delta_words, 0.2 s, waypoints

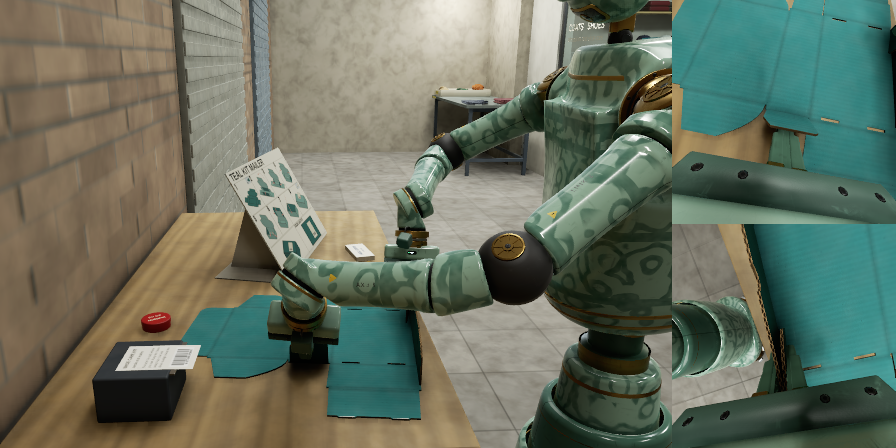R 152 491 1116, -4 96 -27, -100 -2 7, 8. L -52 480 893, -2 82 57, 100 7 -6, 0. Base. Camera 525, 0 27 96, 100 0 0

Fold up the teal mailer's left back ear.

R down 2 tipaway 1 tipright 1 close 4 L right 2 up 8 away 37 tipaway 0
